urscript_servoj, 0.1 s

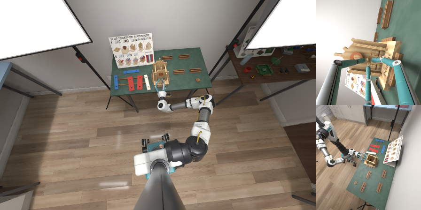R joints 71 42 -117 106 -32 -87 -36, 699 -180 81, 98 -17 -5, 2 35 -94, 23, tips 0 -18 199, 16 9 199, -15 9 199. Torso joints 298. Base. Camera 99 -19 997, 35 -7 -93, -21 -98 0
servoj([1.2437, 0.7323, -2.0447, 1.8443, -0.5611, -1.5228, -0.6367])
rq_move(221)
set_thumb([0.000, -0.018, 0.199])
set_index([0.016, 0.009, 0.199])
set_middle([-0.015, 0.009, 0.199])
set_torso([0.298])
set_base([0.000, 0.000, 0.0000])

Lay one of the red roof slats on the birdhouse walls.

servoj([1.2299, 0.7429, -2.0498, 1.8874, -0.5783, -1.5603, -0.6491])
rq_move(222)
set_middle([-0.016, 0.009, 0.199])
set_base([0.000, 0.000, -0.0001])
